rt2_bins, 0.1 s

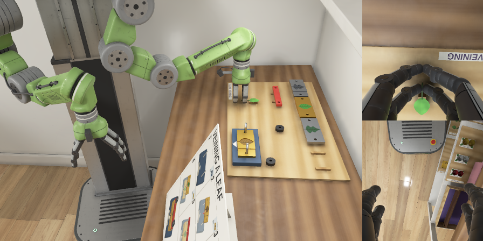R 315 38 92, 0 0 -100, 0 100 0, 126, tips 18 -74 147, 18 74 147, -18 74 147, -18 -74 147. L 16 557 27, 0 0 -100, -97 23 0, 0, tips 18 6 146, 18 -6 146, -18 -7 146, -18 7 147. Base. Camera 1057 242 755, -79 6 -61, 12 99 -7

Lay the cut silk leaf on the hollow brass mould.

0 128 128 128 128 128 128 0 128 128 128 128 128 128 128 128 128 128 128 128 128 128 128 128 128 128 255 128 128 128 128 128 128 128 128 128 128 128 128 128 128 128
